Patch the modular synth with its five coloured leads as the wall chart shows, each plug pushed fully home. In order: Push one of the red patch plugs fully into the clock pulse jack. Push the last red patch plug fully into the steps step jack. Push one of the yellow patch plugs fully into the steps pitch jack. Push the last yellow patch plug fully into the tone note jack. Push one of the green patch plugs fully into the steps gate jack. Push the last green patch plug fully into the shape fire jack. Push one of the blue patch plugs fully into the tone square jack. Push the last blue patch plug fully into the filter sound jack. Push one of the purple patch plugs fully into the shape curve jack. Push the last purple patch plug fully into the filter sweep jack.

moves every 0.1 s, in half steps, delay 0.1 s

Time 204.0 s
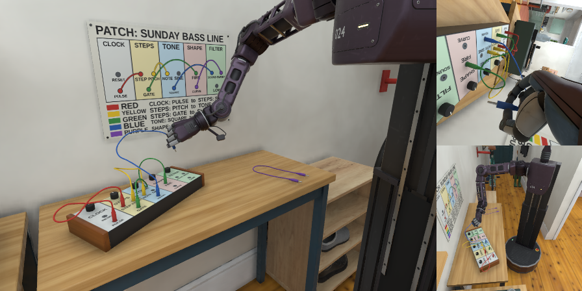C517 R462560442422548540454500411000t513529590i517545592m505538553r491536547l482535543e531480463

R510550491505500511500
R507532494t503509496i501491495
R503514497t502506498i500494497
Rt502505498i500495497
Ri501495497
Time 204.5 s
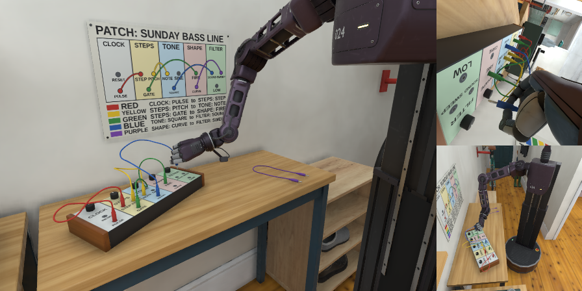C517 R463569441419541542454500411000t514528590i516545592m505538553r491536547l482535543e530488460

hold
hold
hold
hold
hold
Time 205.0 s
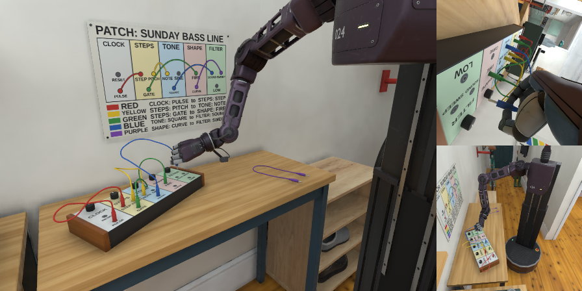C517 R463569441419542542454500411001t514528590i516545592m505538553r491536547l482535543e530487460

R499502498501500502500
R499506498
R499512498499500504500
R499518498497500505500
R499518498
R499514496499500502500
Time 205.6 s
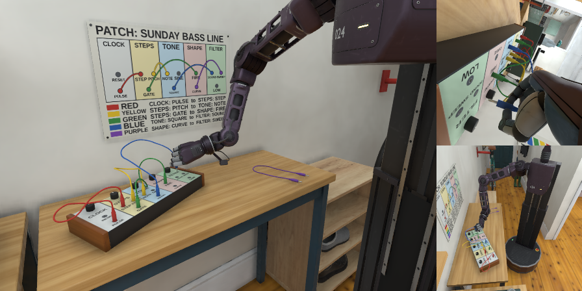C517 R463571441418540541454498411001t514528590i516545592m505538553r491536547l482535543e529490458

R501510498
R499506498
hold
hold
hold
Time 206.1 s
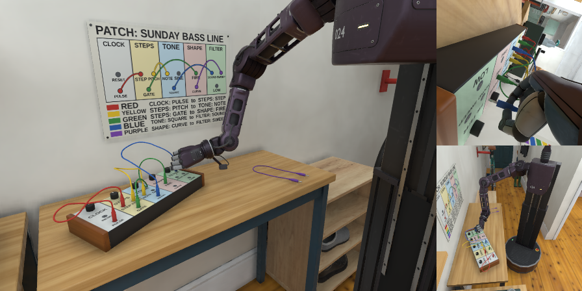C517 R463574441418539541454497411001t514528590i516545592m505538553r491536547l482535543e528493456

R501502498501502502500
R501504498
R501508498501500502500
R501506498
R501508498
R501508498
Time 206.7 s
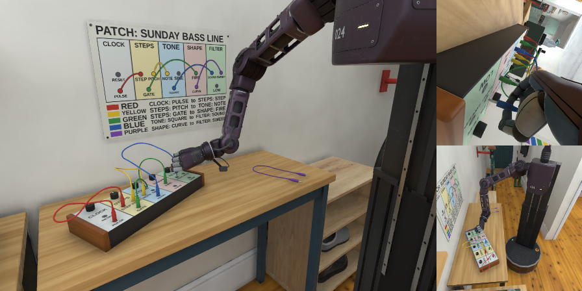C517 R463576441417538542454497411001t514528590i516545592m505538553r491536547l482535543e528495455

R501508498
R500506500
R502504501t500505498i501494496
R503502503
R502502501t501506498i502493496
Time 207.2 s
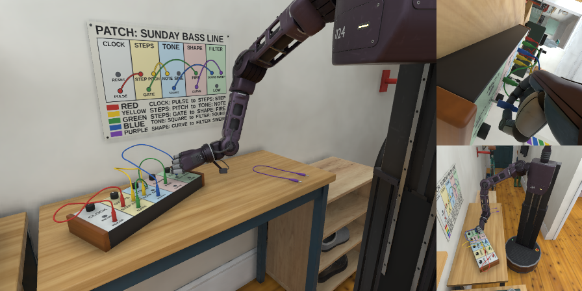C517 R463577441417538541454497411001t513528590i516545592m505538553r491536547l482535543e528496454

Rt501508497i502492495
Ri501491495
Rt501510496
Rt501511495i497491495
Rt502512494
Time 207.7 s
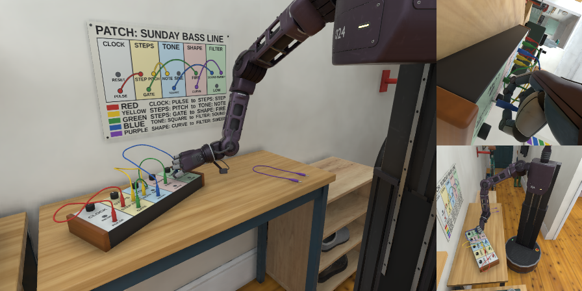C517 R463577441417538541454496411000t514529591i522544591m505538553r491536547l482535543e528496454

hold
R502498501t503518489i501483487m500500501r500500501
R501498502t505524483i504477480
R501502502t504522485i504479482
R504506499t505523483i505478481m500500501
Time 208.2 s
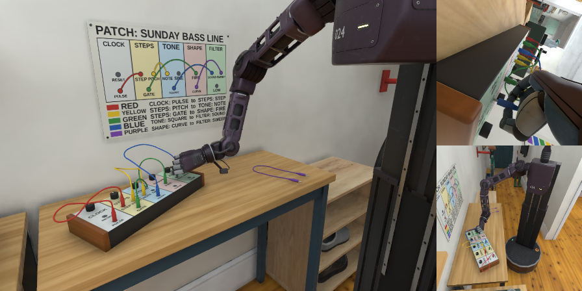C517 R462577442417537542454496411000t514533589i517541590m505538552r491536547l482535543e528496454

R508512498t505524482i505479480m500500501r500501500
R506516498t506524482
R506520498t506525481i506479479
R507520496t507525480i506478477
R507520496
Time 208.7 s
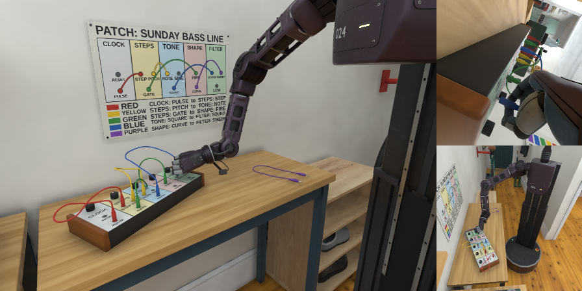C517 R462579443417537542454496411000t512535590i516541592m505539551r491537547l482535543e528498453

R509520495
Rt509523480
R515514494t510521482i505482480
R515512494499498496500t510520483
R515506494498498492500
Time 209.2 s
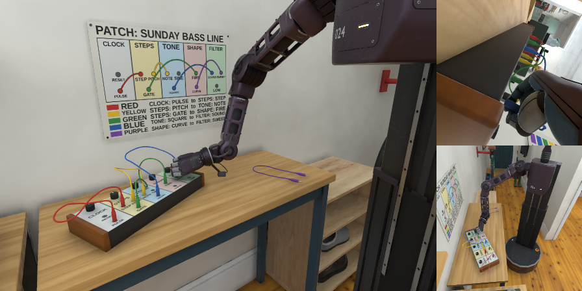C517 R461580443417537542453496412000t509540588i517535590m505539550r491537547l482535543e527499452

R515504494498498492500t510520483
Ri505483479
hold
hold
hold
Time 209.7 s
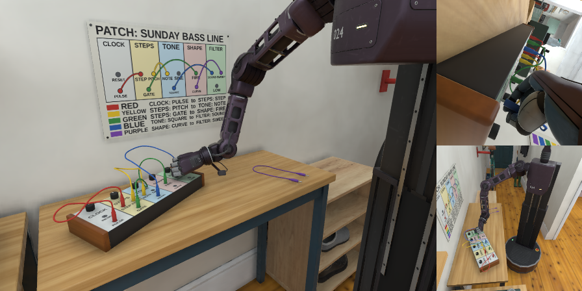C517 R461580443418539541454497411000t509541588i517535590m505539550r491537547l482535543e527498453

Rt510519483i505484481
Rt507510491i502493490m500500504r500500501l501499502
Rt504494500i499508499m500498508r500497504l500499503
Rt502485503i498517501m500498511r500498505l501498506
Ri498517501m500498511
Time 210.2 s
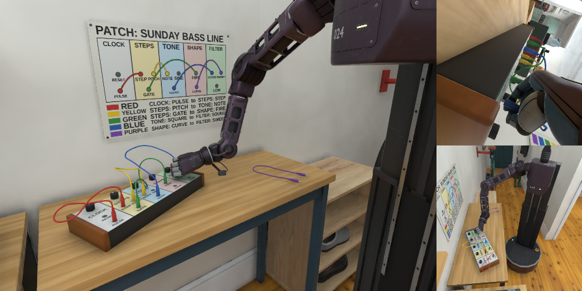C517 R462580443418539541454497411000t509538589i516540591m506538552r491535549l482534545e527498453

Rt504489501i498513500m500500510r500499503
Rt505495498i499505500m499501507r500500502
Rt504498499i500500501r500500502l500500501
Rt502501499r500500502l500500501
Ri500498500m500500502
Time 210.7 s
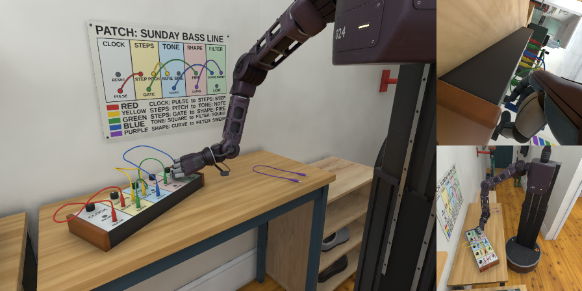C517 R464581442418540541454497411009t514524590i515555591m505537564r491534554l482533549e528498453

R498498499
R497492497m500500501
R496484495501500498500
R496478495503500497500
R500478494503500497500
R500482494504500499500m500500499
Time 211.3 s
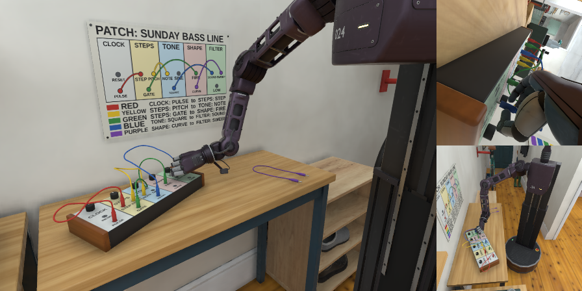C517 R463578441419541541454499411007t515526590i515554592m505536565r492534555l482533550e528495455

R503488495m500500498
hold
hold
hold
Rt500504500i501495500
hold
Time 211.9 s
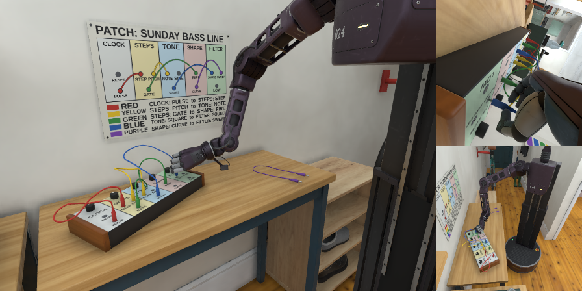C517 R463576441419541542454500411007t515526590i515553592m505536563r492534555l482533550e529494456

Ri501495500
Rt500497500i500495500
Ri500495500
Ri500495500
Rt500502499i500498499
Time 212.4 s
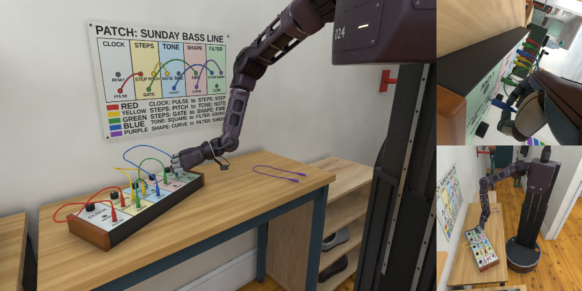C517 R463576441419541542454500411003t515526590i516546592m505536563r492534555l482533550e529494456

Rt501512495i502491493m500500498r500500499l500500499
Rt502516492i503488490m500500497r500500497l501500498
Rt501511495i502490494
Rt501512494i502489493m500500497l501500498
Rr500500498l500500498
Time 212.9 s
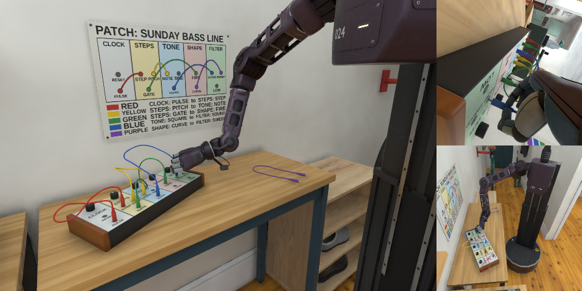C517 R463576441419541542454500411000t515528590i516544591m505536560r492534553l483533548e529493456

Rm500500497r500500498l500500498
Rr500500498l500500498
R500502500
R500508500m500500497r500500498l500501498
R502512499t502513494
R502514499t503515492i503486491r500501498
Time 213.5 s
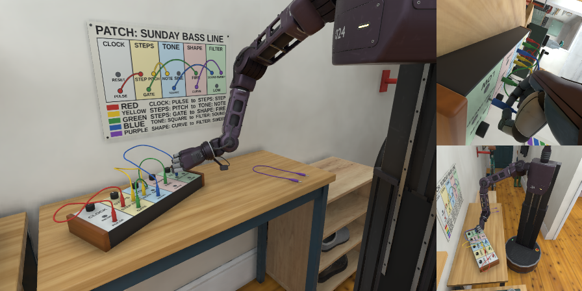C517 R463576441419540542454500411000t514528590i516544591m505536555r492534549l482533545e528494456

R502516499t504518490i504484488m500501499l500501499
R502518499t505520488i505482486m500501499
R502520499t506522486i505480483r500501499l500501499
R502518499t506524484i506478481m500501499
R502516499t507524483
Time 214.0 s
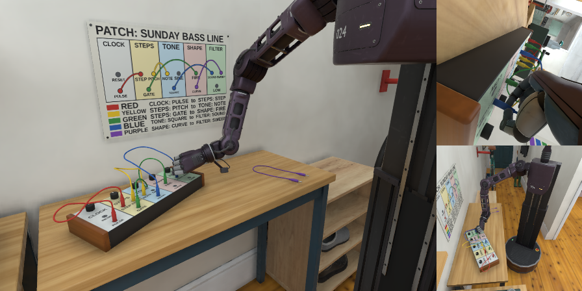C517 R463578441418540542454499411000t512529590i516544591m505537553r492535548l482535543e528496454

Rt506524483r500501499
R501512498
R501508498
R501506498
hold
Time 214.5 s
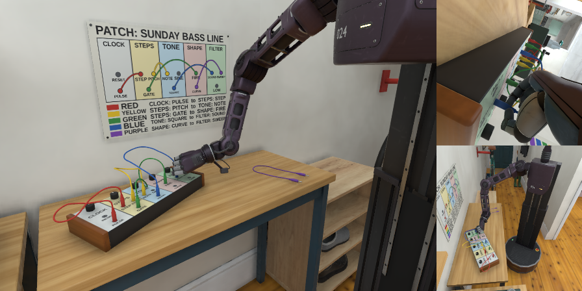C517 R463579441419540542454499411000t511530589i516545591m505538553r492536547l482535543e528496454

hold
R501506498t505516490i504484488
Rt501504498i501496498
Rt500498500i500501500
Rt500497500i499504500
Rt501494500i499508500m500500501r500500501l500500501
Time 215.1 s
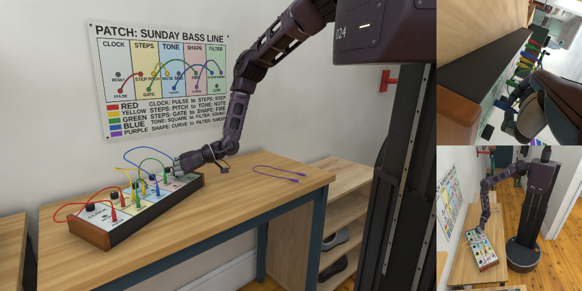C517 R464579441419541542454500411002t510528589i516547592m505538553r492536547l482535543e528496454

Rt502491501i498511500m500499504r500499503l501498502
Rt503493501i499509500m500498506l500498504
Rt502499501i499504500m500499506r500498505l500499503
R505496494t502503500m500500505r500500504l500500502
R517490489t501503500i500499500m500500504r500500503l500500501e502490506
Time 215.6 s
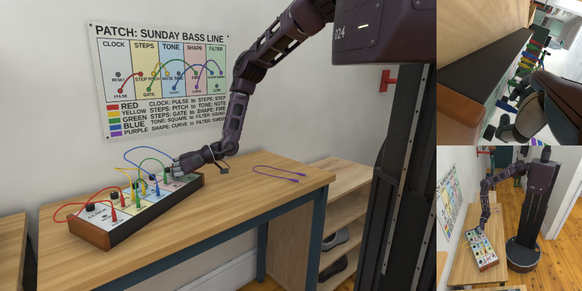C517 R464579441419541542454500411013t514521591i514557592m505536560r492534552l482533547e528496454

R534480482499500498500r500500502l500500501e509478516
R559466472495500491500l500500501
R572454468490502480500r500500502l500500501
R564450477485502469500r500500502l501500502e551436552
R550450487480502460500
